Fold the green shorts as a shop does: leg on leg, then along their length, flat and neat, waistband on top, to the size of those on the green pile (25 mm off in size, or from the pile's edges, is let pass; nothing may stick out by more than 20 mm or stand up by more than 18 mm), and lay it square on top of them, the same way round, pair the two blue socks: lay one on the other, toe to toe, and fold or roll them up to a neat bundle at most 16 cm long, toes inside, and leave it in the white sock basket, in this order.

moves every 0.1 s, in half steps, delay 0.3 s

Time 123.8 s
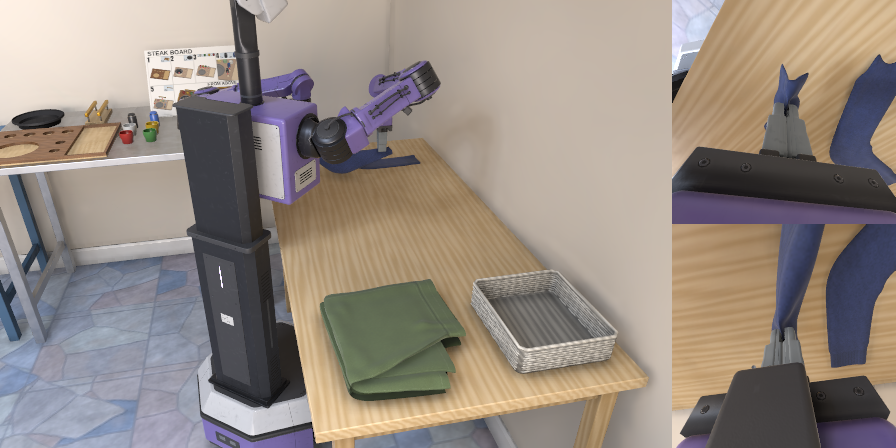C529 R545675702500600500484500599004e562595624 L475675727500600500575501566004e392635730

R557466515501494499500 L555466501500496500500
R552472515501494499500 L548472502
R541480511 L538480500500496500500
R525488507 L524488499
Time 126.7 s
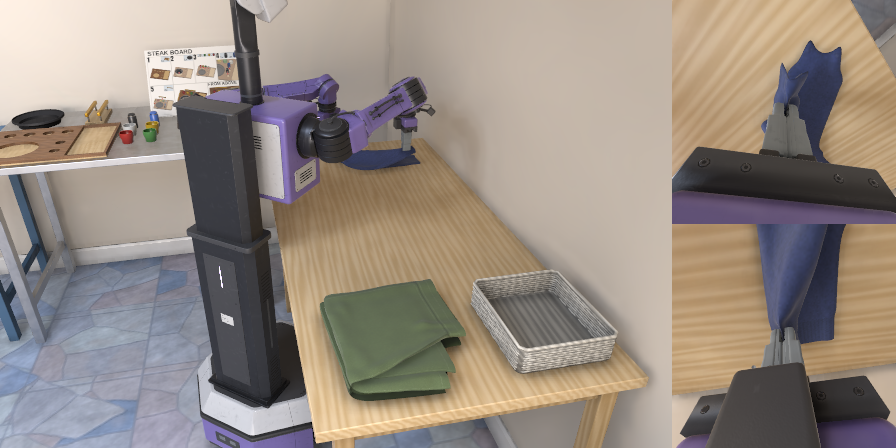C529 R568686727501600506478495597004e557611643 L497686748502600506572495569004e414637727

R512536533506500497500 L512534533507498499500
R510536532509500497500 L510536532506498497500
R509536527 L509536527506500497500e513524491
R508532523506500497500 L506534521506500497500
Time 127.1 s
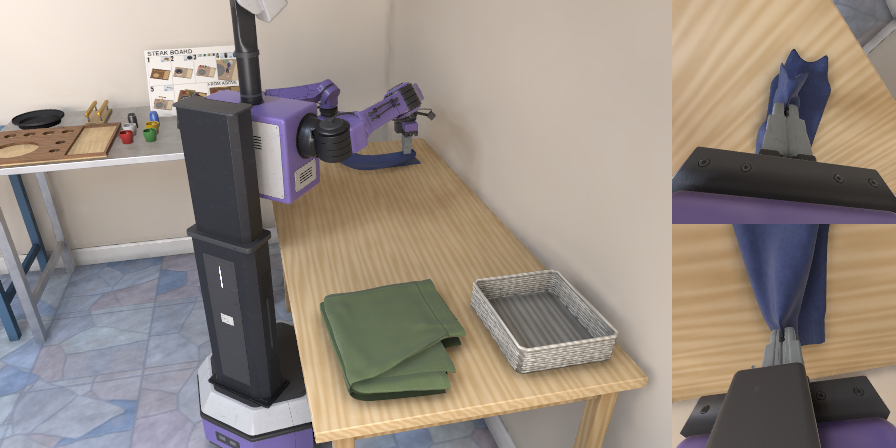C529 R570691733502600508478492597004e553616648 L499691754503600509572491569004e416639726

R505526517 L505526514
R502516511 L501516510
R501508504
hold
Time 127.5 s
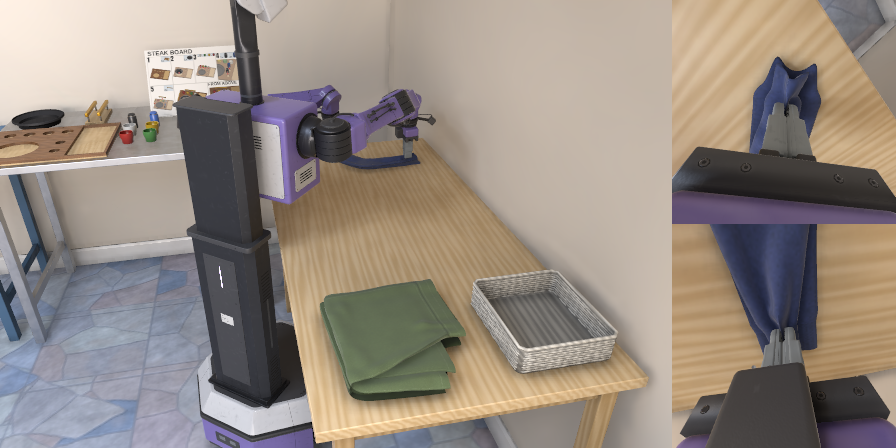C529 R572697738503599512478489597004e550622652 L500697759504599512572489569004e419643725

L500500500
hold
hold
R500500500499498501500 L500502500496500501500
R503502500494498503500 L500504500493500501500
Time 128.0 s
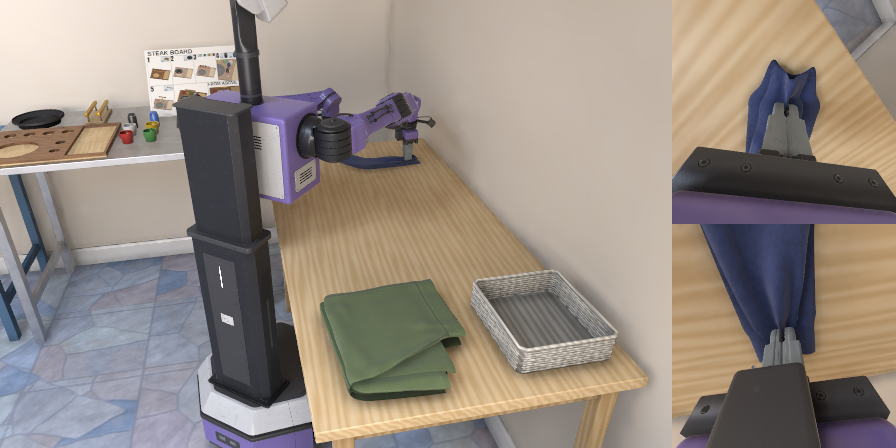C529 R572699739504599513478489597004e548625654 L500699760504599514571488569004e419644724

R503504500491498503500 L500504500490500504500
R501506499490500504500 L500504500490500504500
hold
L500500500496500501500
L500500500
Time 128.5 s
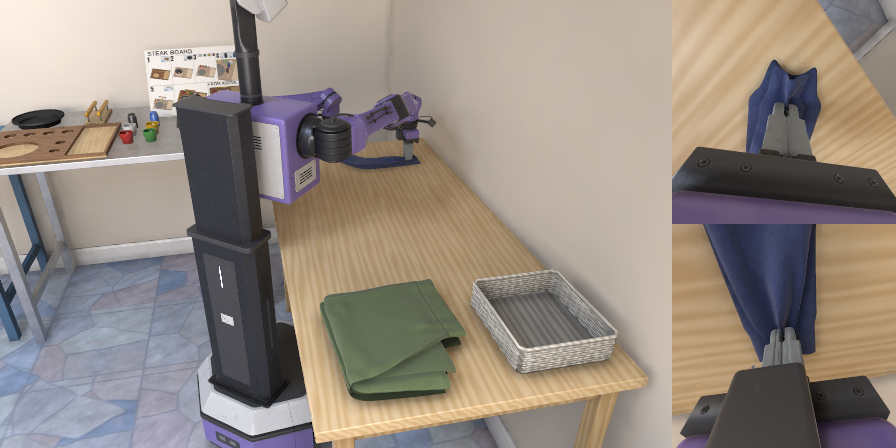C529 R572700739503599510478491597004e546627655 L500700760503599510571490569004e421643724

R500500500
hold
hold
hold
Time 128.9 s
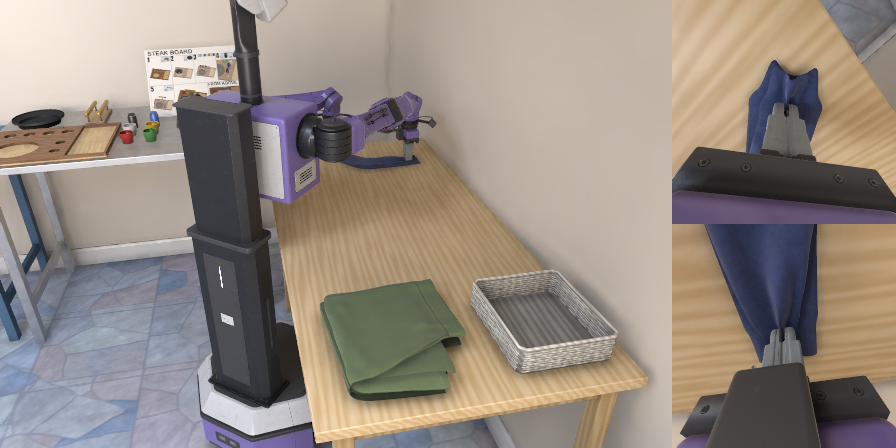C529 R572700739502600507478493597004e543629658 L500700760502600507572494569004e422643723

R500500500500500500540 L500500500500500500540
R500500500500500500540 L500500500500500500540
R500500500500500500538 L500500500500500500520
hold
